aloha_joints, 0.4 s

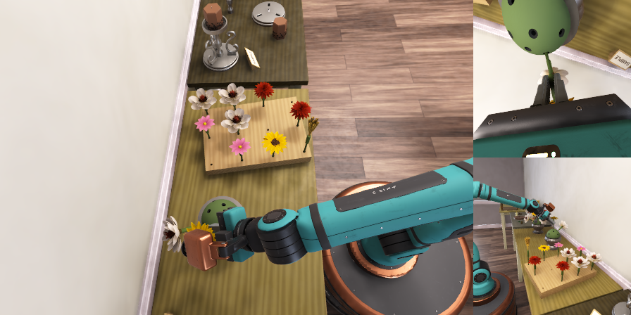R joints -24 -13 121 -39 29 15, 642 181 205, 78 1 -62, -37 81 -45, 10. Base. Camera 484 285 888, 18 -42 -89, -97 -22 -9
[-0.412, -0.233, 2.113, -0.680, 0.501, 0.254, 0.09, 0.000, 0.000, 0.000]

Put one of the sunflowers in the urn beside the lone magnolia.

[-0.410, -0.232, 2.113, -0.663, 0.502, 0.240, 0.26, 0.000, 0.000, 0.000]
